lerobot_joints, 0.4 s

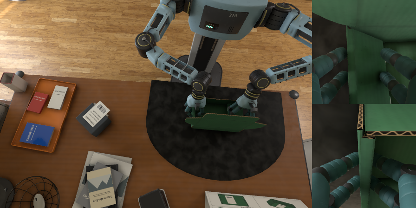R joints 81 23 -83 93 -114 85 150, 535 -33 41, 31 5 -95, -16 99 0, 3, tips 19 -9 130, 19 10 130, -19 10 130, -19 -9 130. L joints 113 54 -122 124 -124 58 -3, 521 182 58, 60 -5 -80, 6 -99 11, 41, tips 18 29 131, 19 -29 131, -19 -29 131, -19 31 131. Torso joints 586. Base. Camera 859 -129 980, -33 -10 -94, -24 97 -2
{"right_j1.pos": 81.4, "right_j2.pos": 23.2, "right_j3.pos": -82.9, "right_j4.pos": 93.0, "right_j5.pos": -113.8, "right_j6.pos": 84.6, "right_j7.pos": 150.1, "right_grip.pos": 2, "right_thumb_x.pos": 18.7, "right_thumb_y.pos": -8.6, "right_thumb_z.pos": 129.6, "right_index_x.pos": 18.6, "right_index_y.pos": 10.2, "right_index_z.pos": 129.5, "right_middle_x.pos": -18.6, "right_middle_y.pos": 9.7, "right_middle_z.pos": 130.1, "right_ring_x.pos": -18.6, "right_ring_y.pos": -9.2, "right_ring_z.pos": 130.3, "left_j1.pos": 112.7, "left_j2.pos": 54.4, "left_j3.pos": -121.6, "left_j4.pos": 123.9, "left_j5.pos": -124.0, "left_j6.pos": 58.2, "left_j7.pos": -2.8, "left_grip.pos": 37, "left_thumb_x.pos": 18.4, "left_thumb_y.pos": 28.6, "left_thumb_z.pos": 131.2, "left_index_x.pos": 18.6, "left_index_y.pos": -29.0, "left_index_z.pos": 131.0, "left_middle_x.pos": -18.6, "left_middle_y.pos": -29.1, "left_middle_z.pos": 131.0, "left_ring_x.pos": -18.6, "left_ring_y.pos": 30.6, "left_ring_z.pos": 130.8, "t1.pos": 585.6, "forward.pos": 0.0, "left.pos": 0.0, "turn_left.pos": 0.0}

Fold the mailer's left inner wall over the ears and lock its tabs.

{"right_j1.pos": 80.8, "right_j2.pos": 23.0, "right_j3.pos": -83.4, "right_j4.pos": 92.6, "right_j5.pos": -114.0, "right_j6.pos": 84.1, "right_j7.pos": 150.0, "right_grip.pos": 0, "right_thumb_x.pos": 18.8, "right_thumb_y.pos": 11.4, "right_thumb_z.pos": 118.4, "right_index_x.pos": 18.6, "right_index_y.pos": -19.5, "right_index_z.pos": 110.7, "right_middle_x.pos": -18.6, "right_middle_y.pos": -21.7, "right_middle_z.pos": 109.5, "right_ring_x.pos": -18.6, "right_ring_y.pos": 20.9, "right_ring_z.pos": 109.8, "left_j1.pos": 111.8, "left_j2.pos": 49.7, "left_j3.pos": -121.6, "left_j4.pos": 122.9, "left_j5.pos": -126.9, "left_j6.pos": 64.5, "left_j7.pos": 2.6, "left_grip.pos": 37, "left_thumb_x.pos": 18.3, "left_thumb_y.pos": 29.3, "left_thumb_z.pos": 130.9, "left_index_x.pos": 18.6, "left_index_y.pos": -28.9, "left_index_z.pos": 131.0, "left_middle_x.pos": -18.6, "left_middle_y.pos": -28.9, "left_middle_z.pos": 130.6, "left_ring_x.pos": -18.6, "left_ring_y.pos": 27.6, "left_ring_z.pos": 131.8, "t1.pos": 584.9, "forward.pos": 0.0, "left.pos": 0.1, "turn_left.pos": 0.0}
